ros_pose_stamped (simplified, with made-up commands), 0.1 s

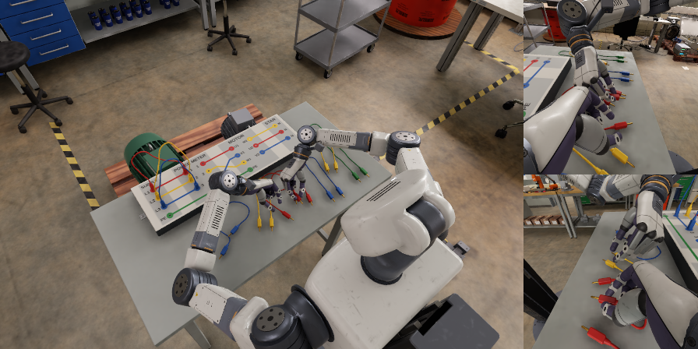R 431 -167 47, -63 11 -77, 17 98 0, 1, tips 15 35 123, 17 58 124, 7 44 68, -10 40 60, -20 39 55. L 435 -67 77, -62 -20 -76, -30 95 0, 13, tips 14 -27 124, 15 -67 125, 6 -43 74, -10 -40 66, -21 -39 60. Base. Camera 14 331 1043, 46 -36 -81, -59 -81 2
right_pose: {position: {x: 0.4310, y: -0.1668, z: 0.0468}, orientation: {x: -0.081, y: -0.937, z: -0.031, w: 0.339}}
right_gripper: {position: 0.0012}
right_thumb: {thumb_x: 0.0155, thumb_y: 0.0349, thumb_z: 0.1229}
right_index: {index_x: 0.0167, index_y: 0.0585, index_z: 0.1239}
right_middle: {middle_x: 0.0068, middle_y: 0.0438, middle_z: 0.0676}
right_ring: {ring_x: -0.0097, ring_y: 0.0399, ring_z: 0.0602}
right_little: {little_x: -0.0205, little_y: 0.0394, little_z: 0.0546}
left_pose: {position: {x: 0.4349, y: -0.0667, z: 0.0766}, orientation: {x: 0.141, y: -0.928, z: 0.053, w: 0.342}}
left_gripper: {position: 0.0131}
left_thumb: {thumb_x: 0.0143, thumb_y: -0.0268, thumb_z: 0.1243}
left_index: {index_x: 0.0152, index_y: -0.0667, index_z: 0.1254}
left_middle: {middle_x: 0.0064, middle_y: -0.0430, middle_z: 0.0736}
left_ring: {ring_x: -0.0098, ring_y: -0.0399, ring_z: 0.0661}
left_little: {little_x: -0.0215, little_y: -0.0387, little_z: 0.0599}
base: {forward: 0.0000, left: 0.0000, turn_left: 0.000}

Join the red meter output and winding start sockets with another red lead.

right_pose: {position: {x: 0.4358, y: -0.1896, z: 0.0572}, orientation: {x: -0.081, y: -0.936, z: -0.030, w: 0.340}}
right_gripper: {position: 0.0000}
right_thumb: {thumb_x: 0.0165, thumb_y: 0.0472, thumb_z: 0.1189}
right_index: {index_x: 0.0176, index_y: 0.0455, index_z: 0.1199}
right_middle: {middle_x: 0.0068, middle_y: 0.0438, middle_z: 0.0646}
right_ring: {ring_x: -0.0097, ring_y: 0.0404, ring_z: 0.0575}
right_little: {little_x: -0.0206, little_y: 0.0394, little_z: 0.0526}
left_pose: {position: {x: 0.4317, y: -0.0801, z: 0.0555}, orientation: {x: 0.153, y: -0.927, z: 0.053, w: 0.340}}
left_gripper: {position: 0.0134}
left_thumb: {thumb_x: 0.0143, thumb_y: -0.0265, thumb_z: 0.1238}
left_index: {index_x: 0.0147, index_y: -0.0668, index_z: 0.1258}
left_middle: {middle_x: 0.0062, middle_y: -0.0431, middle_z: 0.0736}
left_ring: {ring_x: -0.0099, ring_y: -0.0398, ring_z: 0.0661}
left_little: {little_x: -0.0210, little_y: -0.0392, little_z: 0.0595}
base: {forward: 0.0000, left: 0.0002, turn_left: 0.000}
